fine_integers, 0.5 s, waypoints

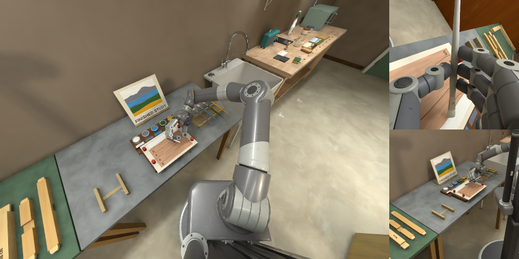R 411 289 139, -84 40 -38, 8 77 64, 5, tips 0 -15 175, 30 13 177, 0 13 178, -30 14 178. Base. Camera 13 158 778, 58 1 -81, 2 -100 0
41063,28932,13886,3214,-20172,-7784,504,0,-1495,17461,3035,1270,17738,0,1339,17750,-3034,1358,17772,0,0,0

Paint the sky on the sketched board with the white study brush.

32351,37156,13913,3183,-20198,-7833,0,0,2217,15157,3034,-811,16761,0,-896,16640,-3034,-1289,16439,22,0,2
